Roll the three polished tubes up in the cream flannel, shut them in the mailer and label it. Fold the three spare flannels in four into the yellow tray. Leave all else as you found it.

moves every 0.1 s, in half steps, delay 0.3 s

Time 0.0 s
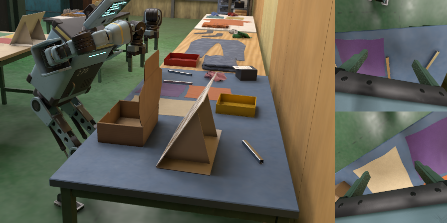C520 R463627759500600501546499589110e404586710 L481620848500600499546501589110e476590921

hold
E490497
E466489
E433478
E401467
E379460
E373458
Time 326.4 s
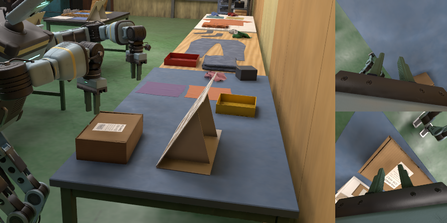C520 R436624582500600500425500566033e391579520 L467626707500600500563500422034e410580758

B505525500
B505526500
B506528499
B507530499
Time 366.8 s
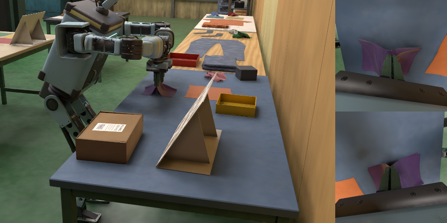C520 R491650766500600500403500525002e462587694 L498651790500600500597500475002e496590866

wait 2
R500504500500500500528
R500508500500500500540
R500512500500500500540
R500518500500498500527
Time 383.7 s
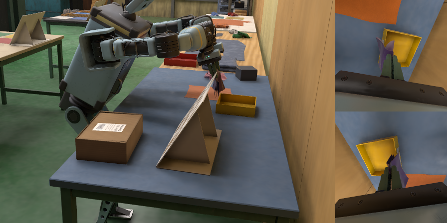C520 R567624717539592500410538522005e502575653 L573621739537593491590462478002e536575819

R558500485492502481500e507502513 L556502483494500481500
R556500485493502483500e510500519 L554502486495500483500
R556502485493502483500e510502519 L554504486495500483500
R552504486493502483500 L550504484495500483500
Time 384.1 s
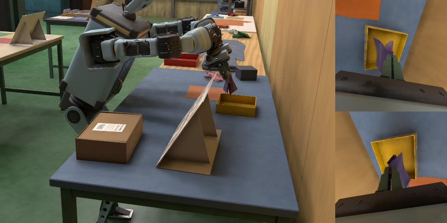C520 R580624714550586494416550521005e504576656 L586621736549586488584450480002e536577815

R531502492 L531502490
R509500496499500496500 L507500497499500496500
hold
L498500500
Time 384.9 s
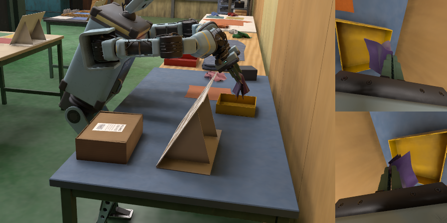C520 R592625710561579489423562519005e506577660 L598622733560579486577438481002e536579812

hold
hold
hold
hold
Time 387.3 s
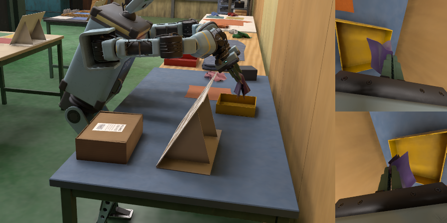C520 R592625710561579489423562519005e506577660 L598622733560579486577439481002e536579812

R537504491496500489500 L537504491498500490500
R535504491498500488500 L533504490498500488500
R533506492498500490500 L531508490498500488500
R531510494498500490500 L531508492496500491500
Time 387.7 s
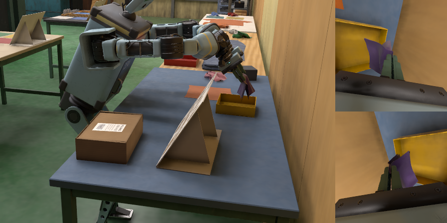C520 R599625709565575488427566517005e507579662 L605622732564575484573434483002e536580809

R529510492498500490500 L529510492496502491500
R527512493498500490500 L529514492498500490500
R528516495498500490500 L529516492499500492500
R528522495499500492500 L527520493499500492500
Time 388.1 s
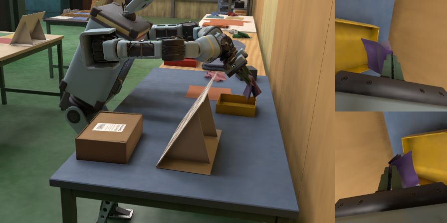C520 R606627707570570487432572517005e508582665 L612624730570570483568428484002e536583806

R525526493499500492500 L525526493497500493500
R519528494497500493500e504514511 L519526494497500493500
R514524497497500493500 L512526498499500492500
R504522499 L502524500
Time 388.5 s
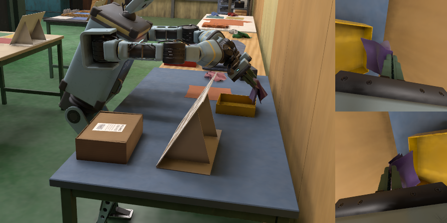C520 R612631705575565486437576516005e510587667 L618628728574565482563424484002e536587802

R494526501502500500500 L496524501500500500500
R488524502500500502500 L490524502500500502500
R484522503501500504500 L485524505500500502500
R479522506501500504500 L479522506501500504500
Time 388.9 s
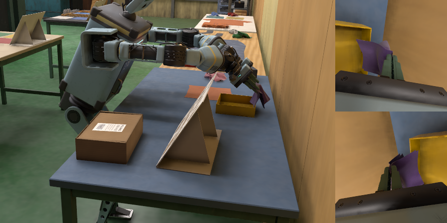C520 R614637705577562485440579515005e510590668 L620634728576562481560421485002e536591802

R473522507501500506500 L471522508501500506500e503498516
R467522508501500508500 L465522511501500508500
R463522509503500507500 L463522511501500508500
R465524509503500507500 L465524509501500508500
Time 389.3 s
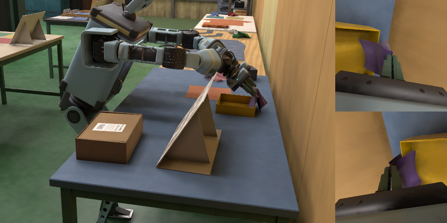C520 R610642706575564485438577515005e509591666 L616639729575564482562423485002e536592805

R469524508501500508500 L467526508503500507500
R471524506501500508500e496498491 L469526508504500509500
R472524505501500508500 L473524507502500510500
R485512505501500506500 L484514503
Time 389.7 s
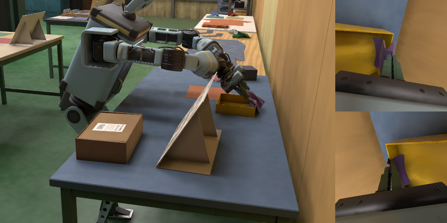C520 R602647708572568487434573517005e508592663 L608644731571568482566427484002e536593809

R494504503 L494506501
R500500500
L500500500
hold
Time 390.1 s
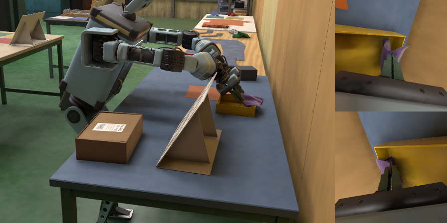C520 R598651709568572487430570517005e508592662 L603648732568572483570430483002e537594811

hold
hold
hold
R482498503501500506500 L482498503503500506500
R465496509502500512500 L465496509504500511500
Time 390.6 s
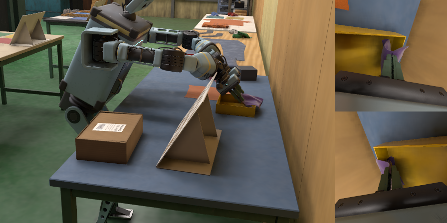C520 R598651709568572487430569517005e508592662 L603648732567572483570430483002e537594811

R459494510503500514500 L459494512503500514500e503482514
R459498510505500513500 L459498512503500514500
R459500510505500515500 L457500512505500515500
R459500510503500518500 L457500512505500517500
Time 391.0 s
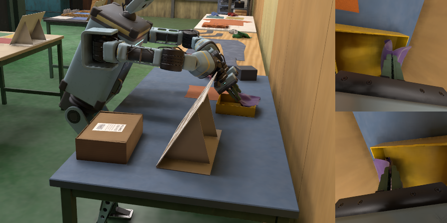C520 R592650710563577488425564518005e507591660 L597648733562577485574436482002e537592813

R465500509503500518500 L463502511505500517500
R471502508503500518500 L467504508505500517500
R478504504503500516500 L474506505503500516500
R486508503505500513500 L482508503503500514500
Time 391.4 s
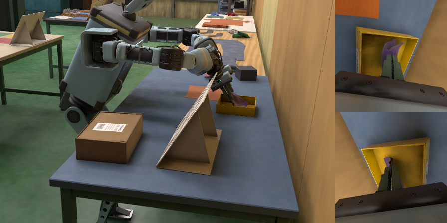C520 R583650713553584491418554520005e506589658 L588648736553584487582446480002e537590815

R490514502505500513500 L489516504505500513500
R494514503503500514500 L492518501505500513500
R496510503 L496512501
R498504500
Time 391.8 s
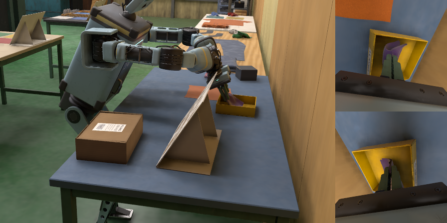C520 R579652713543590494413544521005e506590658 L584650737543590490587456479002e537591815

L500500500
hold
R502496500 L502496500
R502478500499500496500e500482498 L504476499500500498500
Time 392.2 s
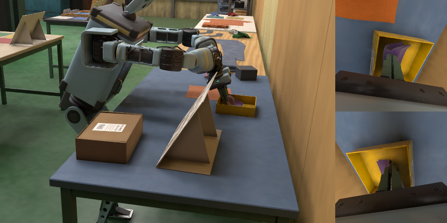C520 R579653714540591494411541521005e506591659 L583651737540591490589459478002e537592814

R504458499499500492500e497472494 L506454499499500494500
R504450497499500492500e497470494 L508446499498500490500
R506452497499500492500 L510450498498500490500
R508458499499500492500 L514454497497500493500
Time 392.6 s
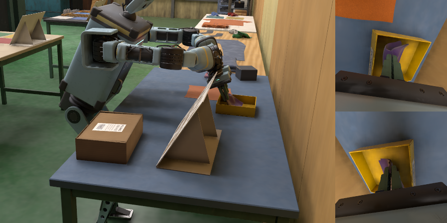C520 R579648713543590493412543521005e506587659 L584646737542590490588457478002e537589815

R510458498498500490500 L515454495496500491500e498472502
R514458497495500487500 L517456495498500488500
R520458496495500485500 L519458494497500484500
R526460495497500484500 L525460493495500485500
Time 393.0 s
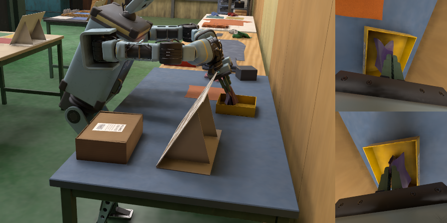C520 R581638713549587492416549521005e505582657 L587635736548587488584450480002e537583816

R531460494497500484500 L531462492495500485500
R535464491495500483500 L535464491497500482500
R537468491495500483500 L537468491497500482500
R539476491497500482500 L539476489495500483500
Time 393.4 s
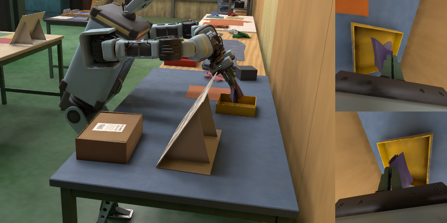C520 R586629712559580490422560519005e505579658 L592626735558580486578440481002e536580815

R541482490497500482500 L541484488495500483500
R544492488497500484500e506502511 L545492490495500485500
R549496489497500484500e507506513 L549496489495500485500
R555498488495500485500e507510517 L554498486497500484500
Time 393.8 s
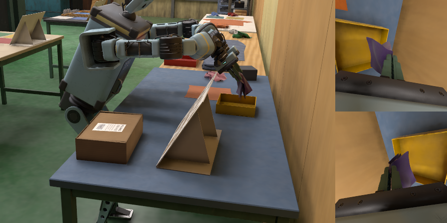C520 R595624710569571487431570517005e506579659 L601621732568571484569430483002e536580813

R561498487495500485500e511512524 L560498485497500484500
R562498484497500484500 L562500482495500485500
R562500484497500484500 L562502484495500485500
R559502487495498485500 L558502485495500485500
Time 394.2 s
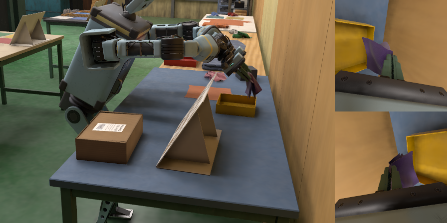C520 R607623707577563485439578515005e508580663 L613620730576563482561422485002e536582808

R551502488495498485500 L552502486495500485500e493512463
R541502490497500484500 L541502488497500484500
R531502492497500486500 L531502490497500484500
R520514496498500490500 L521516494496500491500
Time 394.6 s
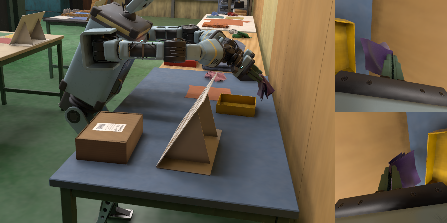C520 R620623704583553484448585512005e510585670 L626621726582553480552415488002e535586799

R514526497 L514528497
R510540498500500498500 L510540498500500498500
R508548499500500498500 L507546497499500496500
R506548499e503522514 L506546499
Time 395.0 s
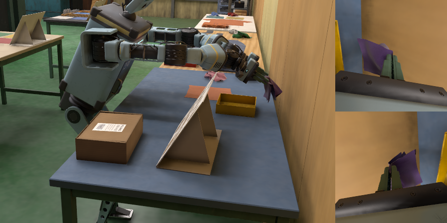C520 R625626702587547483455588511005e511589673 L631624725586547479546412489002e534590795

R502538500 L502540500
R487528505501500504500 L487528505501500504500
R469522506501500508500 L469520508501500508500
R455514510502500510500 L456514512502500510500
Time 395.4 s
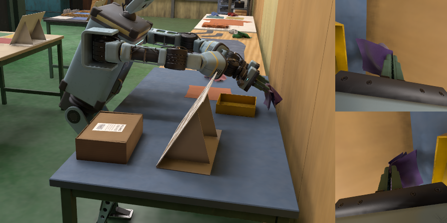C520 R627636702587546483455589511005e512594676 L632634725587546479544411489002e533596792

R449514512502500512500 L448516514504500511500e510486545
R453518511502500512500 L450518514505500513500
R459522510505500513500 L455520510505500513500
R461526509505500513500 L461524509503500514500
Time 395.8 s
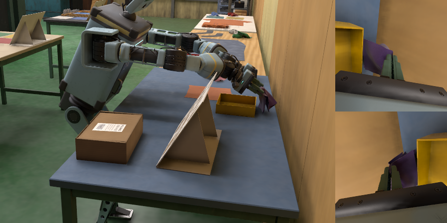C520 R618640704584552484449585512005e510594669 L623637727583552480550414488002e535595801

R463524509503500514500 L463526511503500514500
R465526509503500514500 L463528511505500513500
R469526508503500514500 L467526508505500513500
R480518504 L480516504
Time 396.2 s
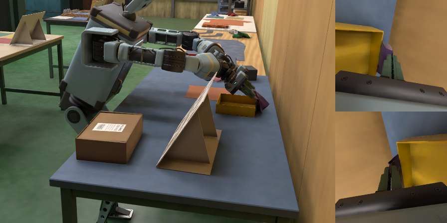C520 R609645706578561485441580514005e509594665 L614643729577561481559420486002e536595806

L494506501
R500500500
hold
hold
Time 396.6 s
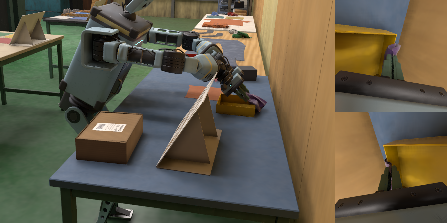C520 R604649707574565486436576515005e508594664 L609646730574565482563424484002e536595808

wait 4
R488512500503500506500e499496496 L488512500501500506500
R476524502504500509500 L476526502502500510500
R474528501502502510500 L472530503502500510500
R474528501502502510500 L472528503502500510500
R474524503502500512500 L474524503504500511500e500500500
